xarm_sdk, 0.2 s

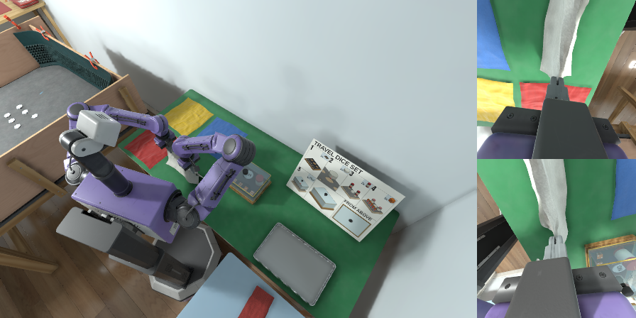R 326 -83 112, 0 0 -100, 91 -42 0, 2. L 402 88 109, -1 0 -100, -91 42 1, 2. Base. Camera -147 -541 1146, 49 21 -84, 33 -94 -4
right.set_servo_cartesian([325.7, -82.8, 111.7, 179.9, -0.1, 65.1])
right.set_gripper_position(19)
left.set_servo_cartesian([401.8, 88.3, 108.5, 179.5, -0.1, -114.9])
left.set_gripper_position(18)
base.move(0.0, 0.0, 0.0)

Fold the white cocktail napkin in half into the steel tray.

right.set_servo_cartesian([330.3, -85.2, 145.6, 180.0, 0.4, 67.1])
right.set_gripper_position(38)
left.set_servo_cartesian([400.6, 88.1, 143.4, 179.0, 0.0, -112.9])
left.set_gripper_position(35)
